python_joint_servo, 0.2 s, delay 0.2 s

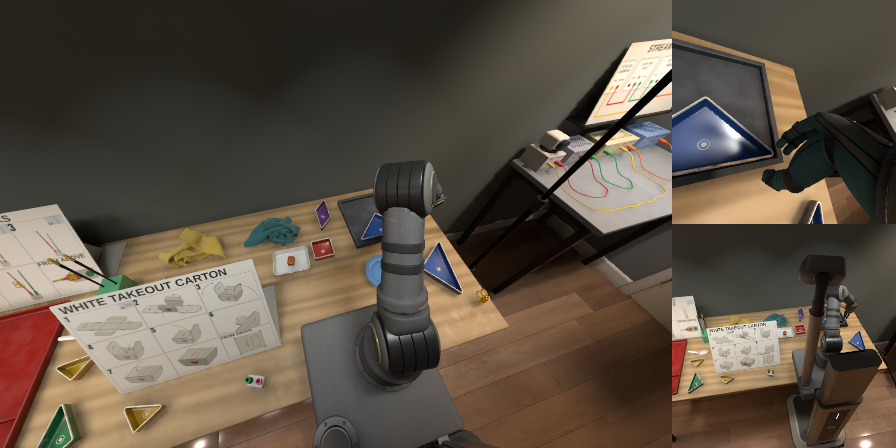R joints 7 38 -37 107 56 25 -34, 439 -266 94, -9 22 -97, 69 -69 -22, 31, tips 13 17 104, 18 61 105, 4 61 105. Torso joints 583. Base. Camera 12 138 748, 59 -17 -79, -27 -96 0
arm.servo_j([0.119, 0.659, -0.643, 1.865, 0.974, 0.441, -0.587])
arm.gripper.move(0.031)
arm.move_thumb(0.013, 0.017, 0.104)
arm.move_index(0.018, 0.061, 0.105)
arm.move_middle(0.004, 0.061, 0.105)
torso.move(0.583)
base.move(0.000, 0.000, 0.000)

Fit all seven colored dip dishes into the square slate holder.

arm.servo_j([0.040, 0.631, -0.814, 2.025, 0.990, 0.342, -0.392])
arm.move_middle(0.004, 0.060, 0.105)
